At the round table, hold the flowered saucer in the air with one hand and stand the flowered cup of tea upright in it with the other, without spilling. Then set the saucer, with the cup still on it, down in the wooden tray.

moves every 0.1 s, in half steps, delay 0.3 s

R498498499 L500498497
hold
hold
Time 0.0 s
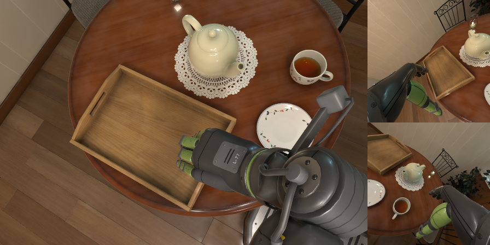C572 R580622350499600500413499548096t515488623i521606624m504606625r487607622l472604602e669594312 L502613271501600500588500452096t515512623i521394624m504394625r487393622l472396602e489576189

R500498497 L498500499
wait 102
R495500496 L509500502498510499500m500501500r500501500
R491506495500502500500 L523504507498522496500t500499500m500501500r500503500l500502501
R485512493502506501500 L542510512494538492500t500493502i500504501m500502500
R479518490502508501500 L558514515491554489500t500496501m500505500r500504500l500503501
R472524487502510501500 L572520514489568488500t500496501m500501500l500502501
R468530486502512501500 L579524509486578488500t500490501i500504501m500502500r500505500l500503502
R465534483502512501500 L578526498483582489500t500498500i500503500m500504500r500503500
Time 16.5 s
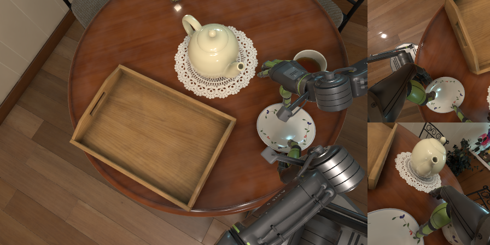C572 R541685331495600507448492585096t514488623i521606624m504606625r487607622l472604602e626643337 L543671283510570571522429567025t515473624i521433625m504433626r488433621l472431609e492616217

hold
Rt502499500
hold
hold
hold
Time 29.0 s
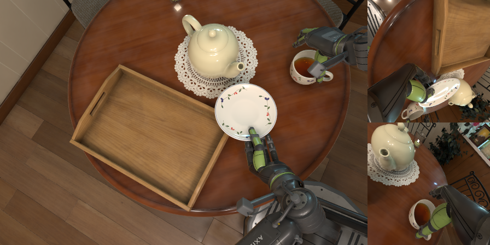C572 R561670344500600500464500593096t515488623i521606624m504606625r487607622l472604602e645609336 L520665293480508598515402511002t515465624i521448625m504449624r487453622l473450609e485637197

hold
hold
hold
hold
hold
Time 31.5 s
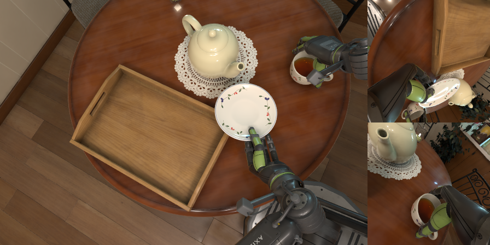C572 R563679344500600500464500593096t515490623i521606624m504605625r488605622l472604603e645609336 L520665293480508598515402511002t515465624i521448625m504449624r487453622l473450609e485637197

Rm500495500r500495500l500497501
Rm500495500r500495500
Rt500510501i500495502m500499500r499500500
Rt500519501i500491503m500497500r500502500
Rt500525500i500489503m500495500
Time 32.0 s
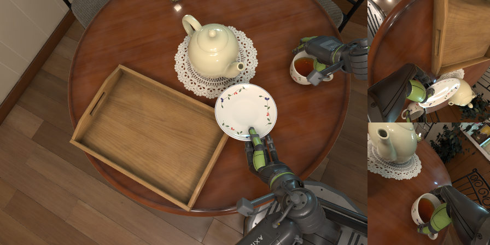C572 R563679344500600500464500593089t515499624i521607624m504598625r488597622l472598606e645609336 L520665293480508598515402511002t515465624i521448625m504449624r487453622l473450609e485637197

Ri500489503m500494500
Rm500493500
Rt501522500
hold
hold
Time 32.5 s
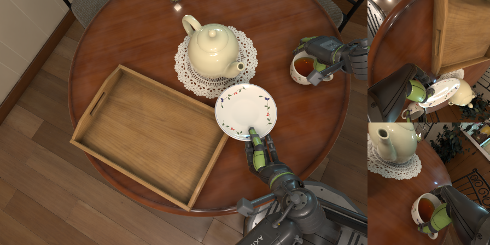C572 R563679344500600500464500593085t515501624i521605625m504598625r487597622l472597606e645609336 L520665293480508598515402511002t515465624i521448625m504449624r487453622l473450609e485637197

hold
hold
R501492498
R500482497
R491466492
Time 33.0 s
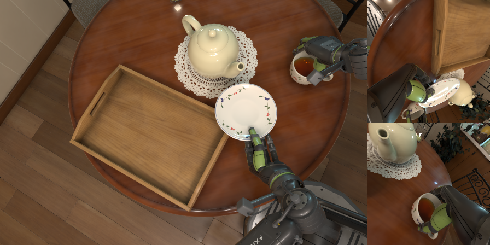C572 R563679344500600500464500593084t515502624i521604625m504598625r488597622l472597606e645609336 L520665293480508598515402511002t515465624i521448625m504449624r487453622l473450609e485637197

R486450486
R476434479
R466424472
R460420466e437594522
R456420465e407594523
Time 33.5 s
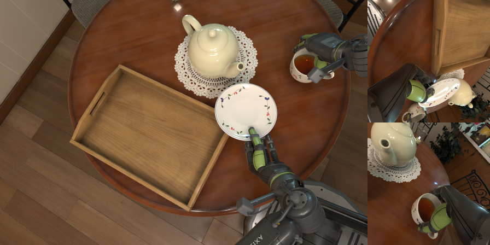C572 R562675343500600500464500593084t515502624i521604625m504598625r488597622l472597606e645610336 L520665293480508598515402511002t515465624i521448625m504449624r487453622l473450609e485637197

R457426467501496498500e399564520
R460436466501494498500e412516517
R460448466501490498500e427484515
R459460465500484500500e444476510
R459476465500478500500e459484508 L501496498
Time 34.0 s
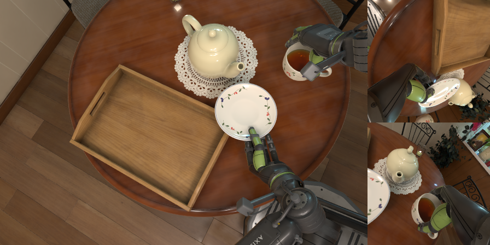C572 R552655336499600500464500593084t515502624i521604625m504598625r488597622l472597606e627630341 L520665293480508598515402511002t515465624i521448625m504449624r487453622l473450609e485637197

R460490466500474500500e471486504
R462496465500470500500t502522500i499491503r500499500e479486503
R460496466499470502500e480486502
R459496465499470502500e477496502
R460496466500470500500e472500500
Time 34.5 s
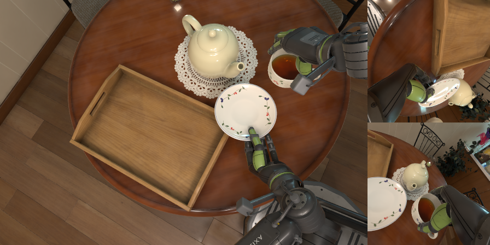C572 R540645326501600500448500585084t515502624i521604625m504598625r488597622l472597606e611626344 L520665293480508598515402511002t515465624i521448625m504449624r487453622l473450609e485637197

R462496465500470500500 Lt499479491
R462496465500470500500
R459496465500470503500
R460496466500470503500
R465496467500472500500
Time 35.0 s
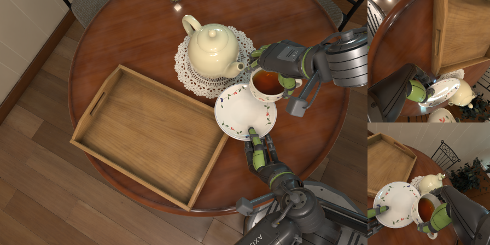C572 R529645318501600500426501567085t516501625i521606624m504597625r488596622l472597606e604625344 L520665293480508598515402511002t515465624i521448625m504449624r487453622l473450609e485637197

R469496471500476500500
R477496478500482500500
R486496486500490500500
R494496492499496502500
R498496496500498503500
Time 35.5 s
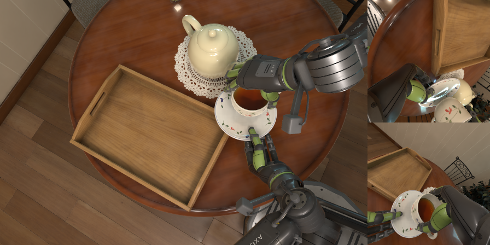C572 R518645310500600500411500545085t516501625i521606624m504597625r488596622l472597606e595626343 L520665293480508598515402511002t515465624i521448625m504449624r487453622l473450609e485637197

hold
Rt500522499i500489503
hold
hold
hold
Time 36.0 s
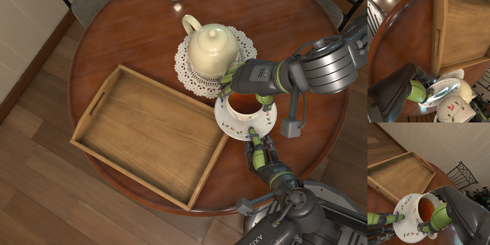C572 R516646308500600500408500540085t516501625i521606624m504597625r488596622l472597606e594627343 L520665293480508598515402511002t515465624i521448625m504449624r487453622l473450609e485637197

hold
hold
hold
hold
hold
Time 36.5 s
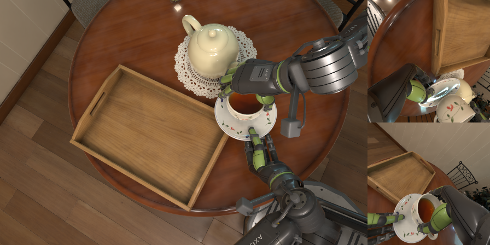C572 R516646308500600500408500540085t515500624i521605624m504596625r488596622l472597606e594627343 L520665293480508598515402511002t515465624i521448625m504449624r487453622l473450609e485637197

hold
hold
hold
hold
hold
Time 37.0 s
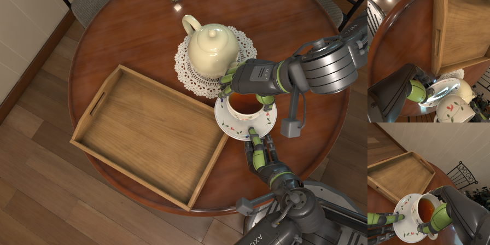C572 R516646308500600500408500540085t515500624i521605624m504596625r488596622l472597606e594627343 L520665293480508598515402511002t515465624i521448625m504449624r487453622l473450609e485637197

hold
hold
hold
hold
hold
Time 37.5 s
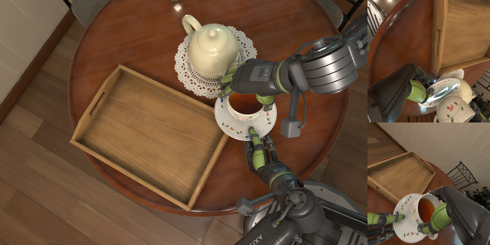C572 R516646308500600500408500540085t515500624i521605624m504596625r488596622l472597606e594627343 L520665293480508598515402511002t515465624i521448625m504449624r487453622l473450609e485637197

hold
hold
hold
hold
hold
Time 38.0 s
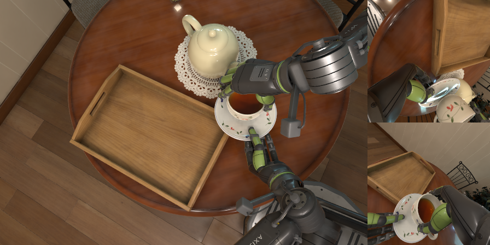C572 R516646308500600500408500540085t515500624i521605624m504596625r488596622l472597606e594627343 L520665293480508598515402511002t515465624i521448625m504449624r487453622l473450609e485637197

hold
hold
Rt502524500i499491503m500495501
hold
hold
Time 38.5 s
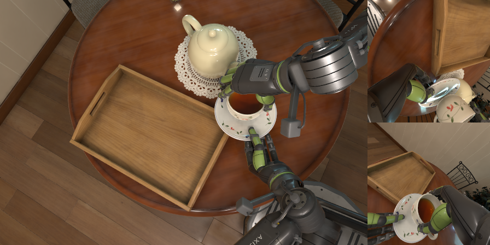C572 R516646308500600500408500540085t515500624i521605624m504596625r488596622l472597606e594627343 L520665293480508598515402511002t515465624i521448625m504449624r487453622l473450609e485637197

hold
hold
hold
hold
hold
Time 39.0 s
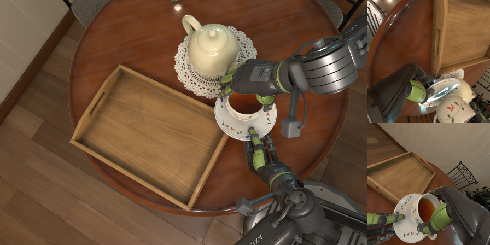C572 R516646308500600500408500540085t516500624i521605624m504597626r488596622l472597606e594627343 L520665293480508598515402511002t515465624i521448625m504449624r487453622l473450609e485637197

hold
hold
hold
hold
hold
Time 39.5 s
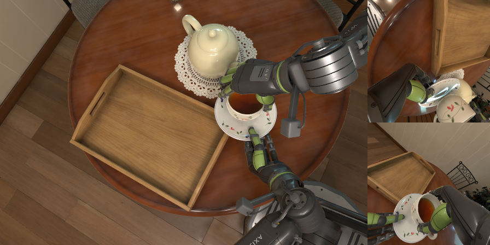C572 R516646308500600500408500540085t516501624i521605624m504597626r488596622l472597606e594627343 L520665293480508598515402511002t515465624i521448625m504449624r487453622l473450609e485637197

hold
hold
hold
Rt500524500i500491503m500494500
hold
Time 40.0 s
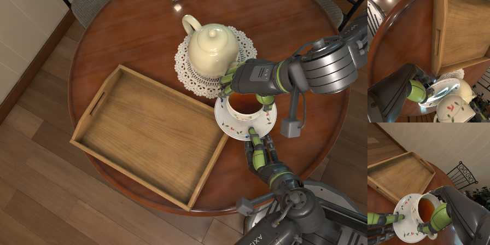C572 R516646308500600500408500540085t516501624i521605624m504597626r488596622l472597606e594627343 L520665293480508598515402511002t515465624i521448625m504449624r487453622l473450609e485637197

hold
hold
hold
hold
hold
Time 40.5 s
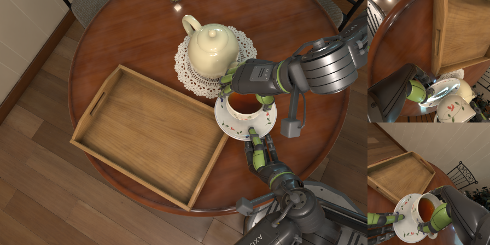C572 R516646308500600500408500540085t515502624i521606624m504598626r488596622l472597606e594627343 L520665293480508598515402511002t515465624i521448625m504449624r487453622l473450609e485637197

hold
hold
hold
hold
hold
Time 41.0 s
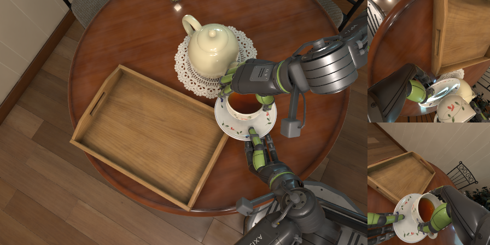C572 R516646308500600500408500540085t515502624i521606624m504598626r488596622l472597606e594627343 L520665293480508598515402511002t515465624i521448625m504449624r487453622l473450609e485637197

hold
hold
hold
hold
hold
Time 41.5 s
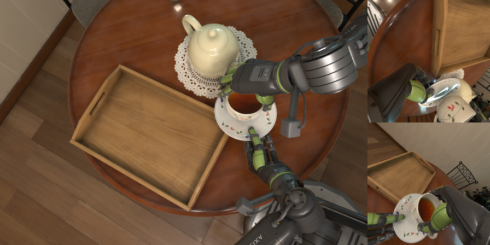C572 R516646308500600500408500540085t515502624i521606624m504598626r488596622l472597606e594627343 L520665293480508598515402511002t515465624i521448625m504449624r487453622l473450609e485637197

hold
hold
hold
hold
hold
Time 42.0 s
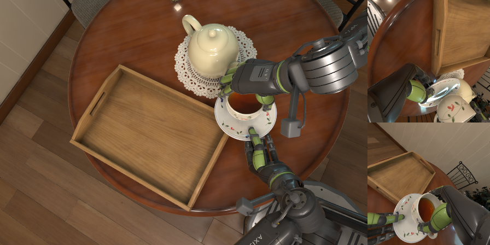C572 R516646308500600500408500540085t515502624i521606624m504598626r488596622l472597606e594627343 L520665293480508598515402511002t515465624i521448625m504449624r487453622l473450609e485637197

hold
hold
hold
hold
hold
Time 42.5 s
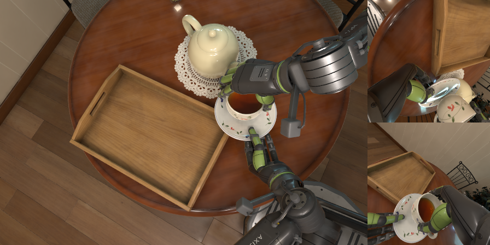C572 R516646308500600500408500540085t515502624i521606624m504598626r488596622l472597606e594627343 L520665293480508598515402511002t515465624i521448625m504449624r487453622l473450609e485637197

hold
hold
hold
hold
hold
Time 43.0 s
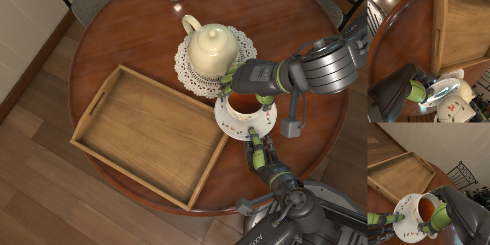C572 R516646308500600500408500540085t515502624i521606624m504598626r488596622l472597606e594627343 L520665293480508598515402511002t515465624i521448625m504449624r487453622l473450609e485637197

hold
hold
hold
hold
hold
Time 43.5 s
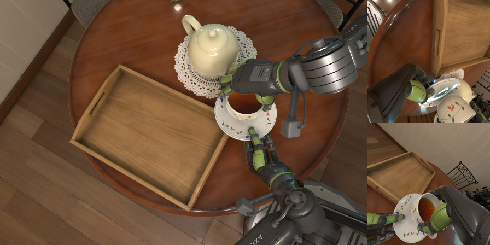C572 R516646308500600500408500540085t515502624i521606624m504598626r488596622l472597606e594627343 L520665293480508598515402511002t515465624i521448625m504449624r487453622l473450609e485637197

hold
Rt499522500i501490503
hold
R501498496 Lt499480492i499513494m501508495
R501502496
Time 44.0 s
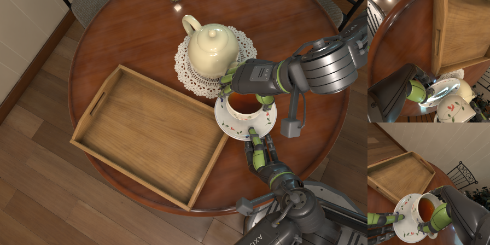C572 R516646308500600500408500540085t515502624i521606624m504598626r488596622l472597606e594627343 L520665293480508598515402511002t515465624i521448625m504449624r487453622l473450609e485637197

R502508494t502522500m499492500
R502514494
R502518494 L500498497502500501500
R502516494 L500498497504500501500
R502512494 L501498496508500499500
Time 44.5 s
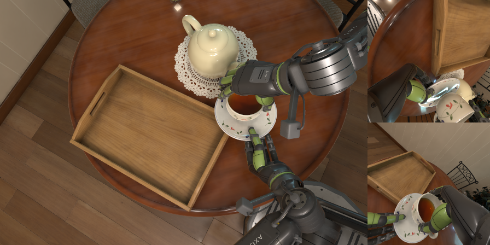C572 R516647308500600500408500540085t514502625i522606624m504598626r488596622l472597606e594628342 L520665293480508598515402511002t515465624i520448625m505449624r487453622l473450609e485637197

R501510496 L501500496513500498500
R501508498 L501500496513500498500
R501504498 L501500496510500498500
L501498496507500498500
R500500497 L500496497
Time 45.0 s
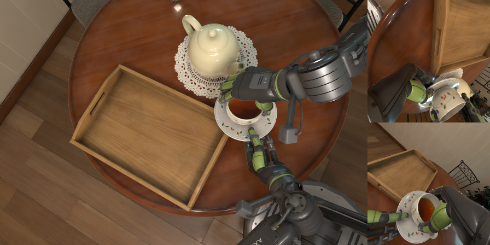C572 R516652307500600500408500540085t515502625i522606624m504598626r488596622l472597606e595630342 L520665293480504598515401507002t515465624i520448625m505449624r487453622l473450609e485639196

hold
hold
R503498497
Rt502521500i499490503m500493500l501498501
Rt501510500i499495501m500496500l500500501
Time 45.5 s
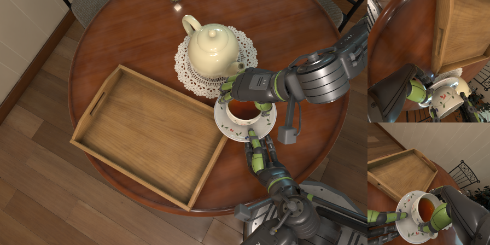C572 R516653307499600500408499540085t515502625i522606624m504598626r488596622l472597606e596631342 L520666293480499598512401502002t515465624i520447625m505449624r488453622l473450609e485641194

Rt500499500i500499500m500501500l500501500
Rt500498500i501499500m500503500r500503500l500503499
Rt500497500m500505500r500505500l500504498
Rt500490499m500507500r500507500l500509495
Rt500489498i500501500r500507500l500509495
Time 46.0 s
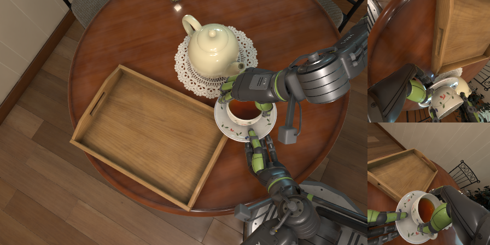C572 R516653307499600500408499540087t515499624i521606624m504598626r488596622l472597606e596631342 L520666293480499598512401502002t515465624i520447625m505449624r488453622l473450609e485641194

Rt501491497r500506500l500504497
Rt501497499i499503499
Rt500501500l500499501
Rt500502501
Rt500502501m500501499
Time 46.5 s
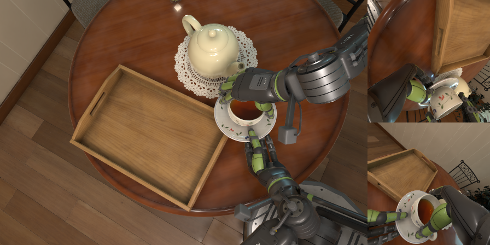C572 R516653307500600500408500540096t515486622i522604625m504605626r488606622l472606601e596631342 L520666293480499598513401502002t515465624i520447625m505449624r487453622l473450609e485641194

R500498497i500499500
hold
hold
hold
hold
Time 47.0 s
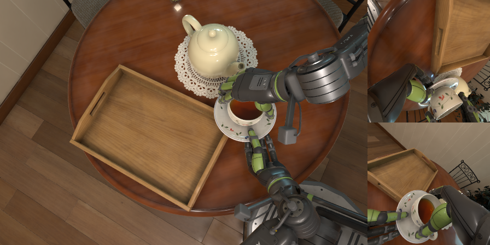C572 R516653307500600500408500540096t515487623i521606624m504606625r487607622l472605602e596631342 L520666293480499598513401502002t515465624i520447625m505449624r487453622l473450609e485641194

hold
Lt500479492m499508496
R501494498
R501486498
R503476497 Li500514494m501505498
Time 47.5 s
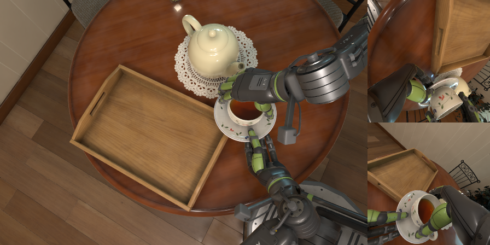C572 R516653307500600500408500540096t515487623i521605624m504606625r487607622l472605602e596631342 L520666293480499598513401502002t515465624i520447625m505449624r487453622l473450609e485641194

R501468496
R500458497
R500448497 Lm500507497r501502499
R500450497
R500460497
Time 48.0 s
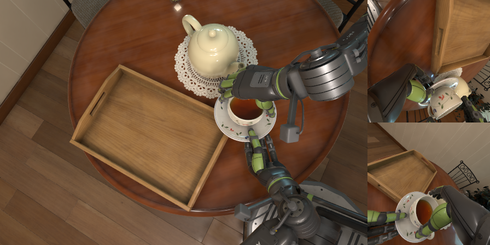C572 R516649307500600500408500540096t515487623i521605624m504606625r487607622l472605602e594629342 L520666293480499598513401502002t515465624i520447625m504448624r487452622l473450609e485641194

R503474497 Lm501505497r500501499
hold
hold
hold
hold
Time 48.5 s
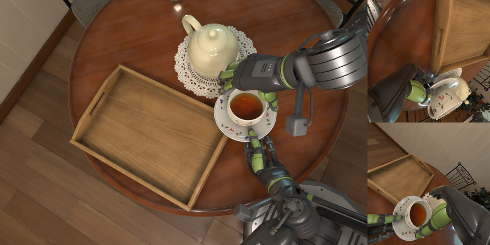C572 R516639307500600500408500540096t515487623i521605624m504606625r487607622l472605602e591624342 L520666293480499598513401502002t515465624i521447625m503449624r488452622l473450609e485641194

hold
hold
hold
hold
hold
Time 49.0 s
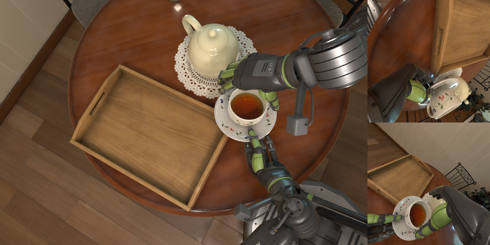C572 R516638307500600500408500540096t515487623i521605624m504606625r487607622l472605602e591624342 L520666293480499598513401502002t515465624i521447625m503448624r487452621l473450609e485641194

hold
hold
hold
hold
hold
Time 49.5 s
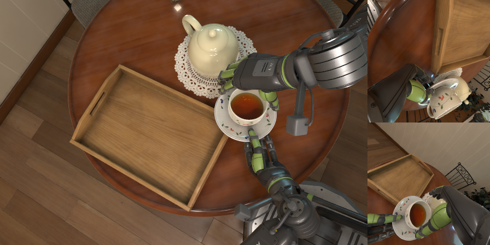C572 R516638307500600500408500540096t515487623i521605624m504606625r487607622l472605602e591624342 L520666293480499598513401502002t515465624i521447625m503448624r487452621l473450609e485641194

hold
hold
hold
hold
hold
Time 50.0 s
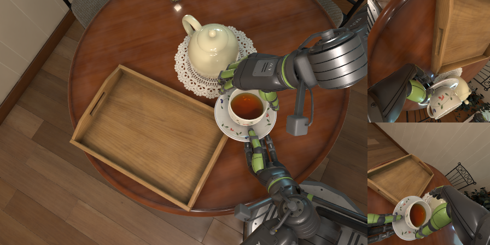C572 R516638307500600500408500540096t515487623i521605624m504606625r487607622l472605602e591624342 L520666293480499598513401502002t515465624i521447625m503448624r487452621l473450609e485641194

hold
hold
hold
hold
hold
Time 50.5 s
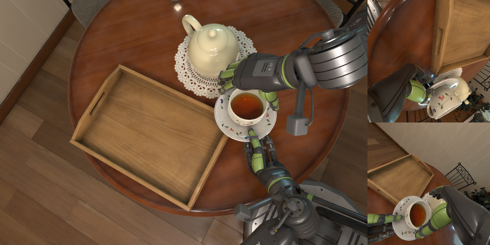C572 R516638307500600500408500540096t515487623i521605624m504606625r487607622l472605602e591624342 L520666293480499598513401502002t515465624i521447625m503448624r487452621l473450609e485641194

hold
hold
hold
Lt499480492r500501500
hold
